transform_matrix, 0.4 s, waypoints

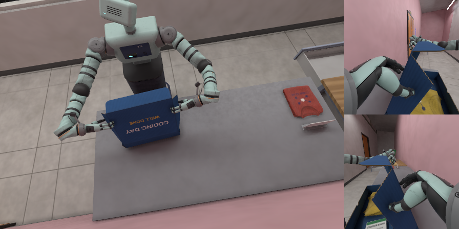R 588 -196 1074, -53 53 -67, 51 82 24, 54, tips 13 6 105, 18 73 105, 3 73 105. L 563 187 1073, -43 -61 -66, -64 73 -25, 54, tips 13 -6 105, 18 -73 106, 3 -73 105. Base. Camera 970 146 1889, -40 1 -92, 17 98 -6
right matrix: -0.676 0.512 -0.530 0.588 0.213 0.824 0.526 -0.196 0.706 0.242 -0.666 1.074; gripper: 0.054; thumb: 0.013 0.006 0.105; index: 0.018 0.073 0.105; middle: 0.003 0.073 0.105
left matrix: -0.635 -0.641 -0.432 0.563 -0.316 0.725 -0.611 0.187 0.705 -0.252 -0.663 1.073; gripper: 0.054; thumb: 0.013 -0.006 0.105; index: 0.018 -0.073 0.106; middle: 0.003 -0.073 0.105
base: 0.000 0.000 0.000

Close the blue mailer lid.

right matrix: -0.665 0.550 -0.505 0.587 0.232 0.795 0.561 -0.191 0.710 0.256 -0.656 1.073; index: 0.018 0.071 0.106
left matrix: -0.623 -0.672 -0.399 0.562 -0.334 0.691 -0.641 0.182 0.707 -0.266 -0.655 1.073; middle: 0.003 -0.072 0.105
